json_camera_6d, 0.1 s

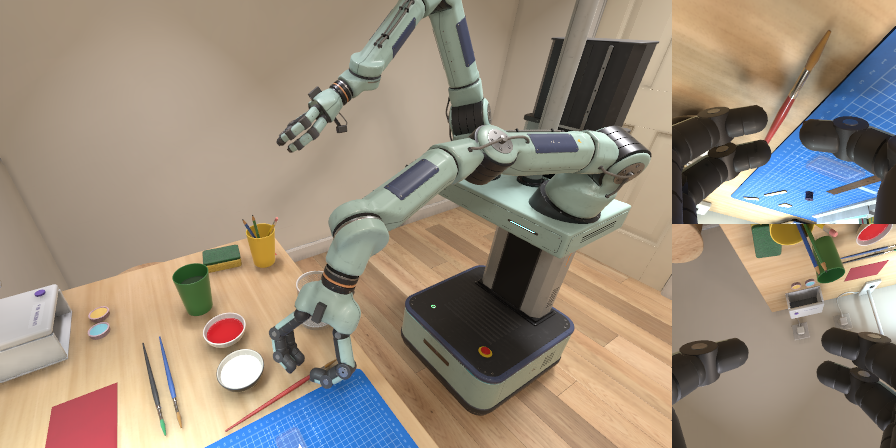R -129 -204 871, -73 68 -9, 35 26 -90, 57, tips 0 -40 166, 15 39 167, -15 39 167. L -58 266 625, -34 92 21, 85 39 -34, 23, tips 0 24 158, 15 -22 160, -15 -22 160. Camera 582, 0 -86 -52
{"right": {"position": [-0.129, -0.204, 0.871], "rotation": [0.585, 0.689, 0.429, 0.349, 0.264, -0.899], "gripper": 0.057, "thumb": [0.000, -0.040, 0.166], "index": [0.015, 0.039, 0.167], "middle": [-0.015, 0.039, 0.167]}, "left": {"position": [-0.058, 0.266, 0.625], "rotation": [0.395, -0.065, 0.916, 0.854, 0.394, -0.340], "gripper": 0.023, "thumb": [0.000, 0.024, 0.158], "index": [0.015, -0.022, 0.160], "middle": [-0.015, -0.022, 0.160]}}

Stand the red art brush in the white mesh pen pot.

{"right": {"position": [-0.129, -0.204, 0.871], "rotation": [0.585, 0.689, 0.429, 0.349, 0.264, -0.899], "gripper": 0.057, "thumb": [0.000, -0.040, 0.165], "index": [0.015, 0.039, 0.167], "middle": [-0.015, 0.040, 0.167]}, "left": {"position": [-0.060, 0.270, 0.626], "rotation": [0.408, -0.053, 0.911, 0.845, 0.400, -0.355], "gripper": 0.023, "thumb": [0.000, 0.024, 0.158], "index": [0.015, -0.022, 0.160], "middle": [-0.015, -0.022, 0.160]}}
